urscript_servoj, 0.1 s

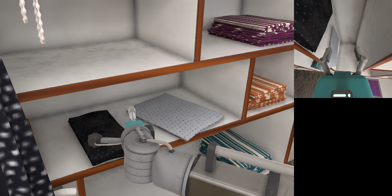R joints 58 95 95 -82 -52 -6, 346 -749 992, -33 -94 -11, -2 -11 99, 56. Torso joints 515. Camera 596 -195 1330, -43 -80 -41, -88 48 -1
servoj([1.0054, 0.095, 0.095, -1.4262, -0.9049, -0.1046])
rq_move(51)
set_torso([0.515])

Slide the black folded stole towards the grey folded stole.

servoj([1.0516, 0.112, 0.112, -1.2954, -0.7508, -0.2204])
rq_move(196)
